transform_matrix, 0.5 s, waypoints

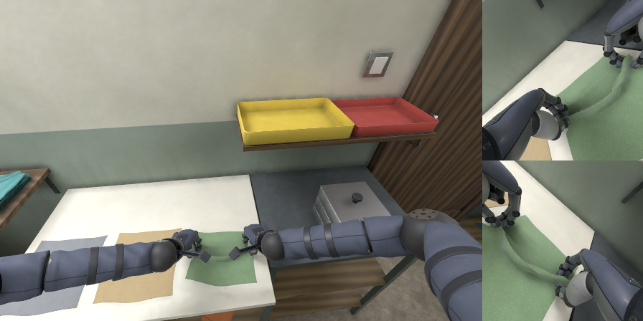R 508 -31 13, 0 7 -100, 96 28 1, 13, tips 16 35 122, 23 60 124, 6 65 123, -10 40 60, -21 39 55. L 490 157 15, 1 -7 -100, -100 10 -1, 0, tips 18 -45 122, 25 -57 125, 5 -53 123, -10 -43 56, -22 -42 51. Base. Head 0 40. Camera 134 0 721, 77 0 -64, 0 -100 0
right matrix: -0.282 0.959 -0.004 0.508 0.957 0.282 0.066 -0.031 0.064 0.014 -0.998 0.013; gripper: 0.013; thumb: 0.016 0.035 0.122; index: 0.023 0.060 0.124; middle: 0.006 0.065 0.123; ring: -0.010 0.040 0.060; little: -0.021 0.039 0.055
left matrix: -0.099 -0.995 0.008 0.490 -0.993 0.098 -0.066 0.157 0.065 -0.014 -0.998 0.015; gripper: 0.000; thumb: 0.018 -0.045 0.122; index: 0.025 -0.057 0.125; middle: 0.005 -0.053 0.123; ring: -0.010 -0.043 0.056; little: -0.022 -0.042 0.051
base: 0.000 0.000 0.000
head: -0.001 0.697

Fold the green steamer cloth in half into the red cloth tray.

right matrix: -0.282 0.960 -0.006 0.508 0.957 0.281 0.066 -0.031 0.065 0.012 -0.998 0.012; gripper: 0.019; thumb: 0.015 0.028 0.124; index: 0.023 0.060 0.125; middle: 0.006 0.064 0.124; ring: -0.010 0.041 0.061; little: -0.021 0.040 0.056
left matrix: -0.099 -0.995 0.007 0.490 -0.993 0.098 -0.066 0.157 0.065 -0.013 -0.998 0.013; thumb: 0.019 -0.069 0.109; index: 0.021 -0.042 0.119; middle: 0.005 -0.044 0.117; little: -0.021 -0.042 0.051
head: 0.001 0.697
